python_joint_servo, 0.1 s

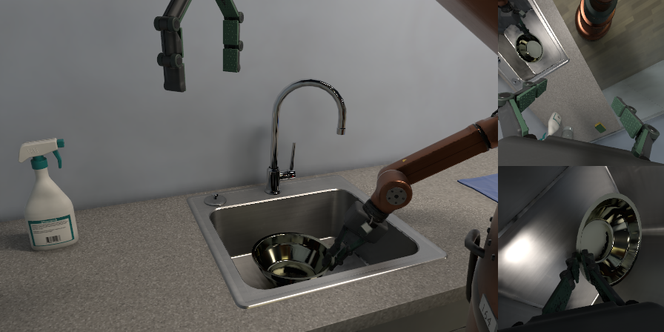R joints 4 82 -39 96 -104 26 -90, 459 -473 817, 48 14 -86, 84 22 50, 9. L joints 127 34 -86 72 128 -97 65, 570 -27 1377, 0 0 -100, 0 100 0, 138. Torso joints 495. Camera 282 458 1489, 38 -84 -39, -91 -42 1
right.servo_j([0.078, 1.424, -0.677, 1.678, -1.808, 0.450, -1.576])
right.gripper.move(0.009)
left.servo_j([2.213, 0.587, -1.495, 1.255, 2.227, -1.698, 1.142])
left.gripper.move(0.138)
torso.move(0.495)

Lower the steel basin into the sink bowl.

right.servo_j([0.078, 1.404, -0.684, 1.660, -1.823, 0.439, -1.580])
right.gripper.move(0.000)
